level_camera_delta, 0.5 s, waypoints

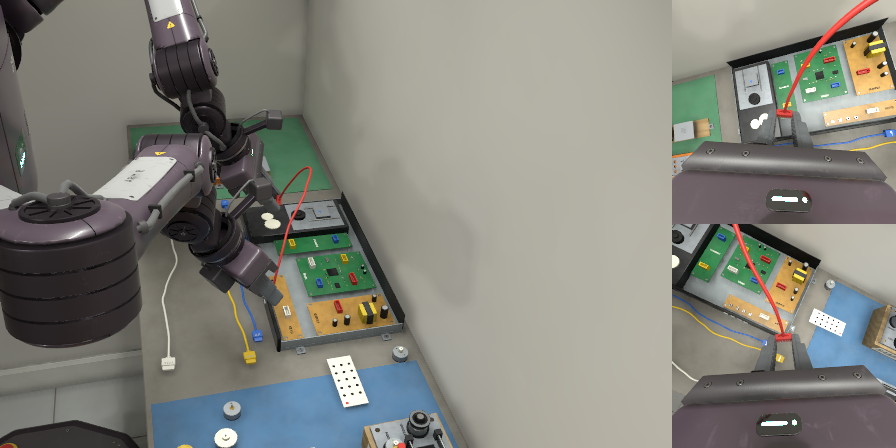R -51 653 717, 45 85 26, 69 -15 -71, 21. L -61 652 951, 50 85 18, 2 19 -98, 21. Base. Camera 774, 4 59 81, 100 -7 0

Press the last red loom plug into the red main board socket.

R587498465529554484479 L595560437483474468479 B500500500
